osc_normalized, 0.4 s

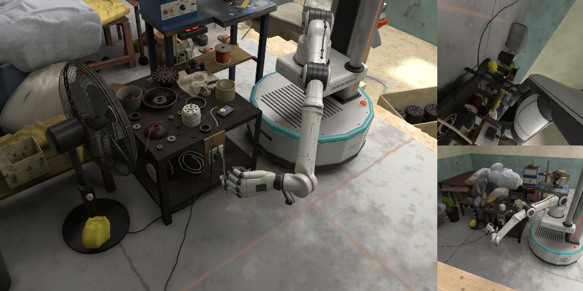R 695 261 322, 9 -97 -21, 100 9 2, 27, tips 21 33 176, 21 101 178, 9 62 105, -14 57 94, -31 56 84. Camera 1324 1106 1447, -41 -61 -68, -84 55 1

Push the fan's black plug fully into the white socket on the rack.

done
